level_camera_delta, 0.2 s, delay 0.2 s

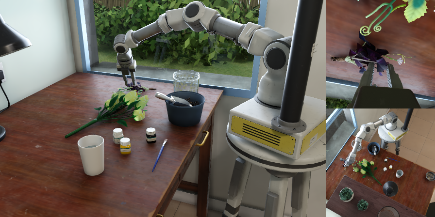R -160 526 1413, 6 88 46, -99 0 12, 25. Camera 567, 0 42 91, 100 1 0

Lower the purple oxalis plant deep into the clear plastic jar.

R500501501500500500492
